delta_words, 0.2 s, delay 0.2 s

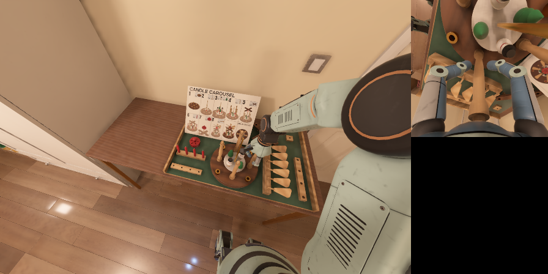R 245 617 323, 1 100 0, 23 0 97, 34, tips 0 -25 147, 21 12 146, -21 13 146. Base. Camera 744, 0 81 59, 100 0 0

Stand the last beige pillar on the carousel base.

R up 14 open 1t500500500i501500500m500500500 B500500500
